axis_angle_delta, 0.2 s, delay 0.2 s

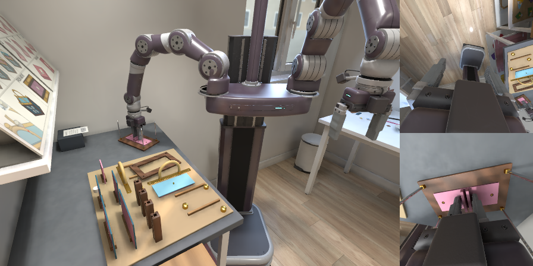R -95 -579 36, 0 1 -100, -54 -84 -1, 29. L 425 163 325, 0 0 -100, 0 -100 0, 94. Base. Camera 923 -259 578, -89 2 -45, 1 100 1

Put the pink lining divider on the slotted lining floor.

right position: 2.4 -0.4 5.7; rotation: -0.02 0.01 1.00 5.1
left position: 0.0 0.0 0.0; rotation: -1.00 0.03 0.02 0.1
base: 0.0 0.0 0.0
